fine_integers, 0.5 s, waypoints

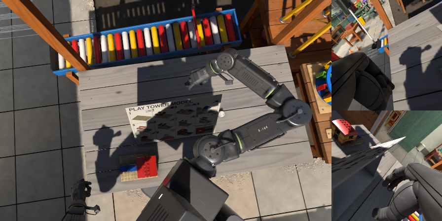R 245 -434 1007, 0 7 -100, 60 80 5, 41, tips 13 12 104, 20 66 105, 5 66 105, -8 34 56, -18 33 50. L 370 194 916, -3 -20 -98, -88 47 -7, 0, tips 18 -37 68, 15 -39 104, 5 -37 62, -9 -34 55, -19 -32 50. Base. Camera 198 -124 1933, 9 -15 -98, -81 -59 1
24473,-43411,100695,-9884,-29562,-976,4150,1269,1238,10444,1980,6647,10516,538,6648,10501,-825,3361,5593,-1804,3264,5001,37024,19404,91638,15411,-25790,2393,0,1810,-3702,6754,1465,-3889,10417,509,-3678,6242,-851,-3362,5538,-1861,-3249,4992,0,0,0

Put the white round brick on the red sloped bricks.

15222,-49341,92764,-15704,-27113,-1231,4146,1279,1233,10448,2028,6657,10527,535,6611,10515,-851,3367,5588,-1769,3262,5041,36998,19392,91664,15409,-25783,2396,0,1807,-3718,6764,1395,-3979,10513,510,-3679,6233,-787,-3412,5544,-1857,-3250,4983,-3,0,0
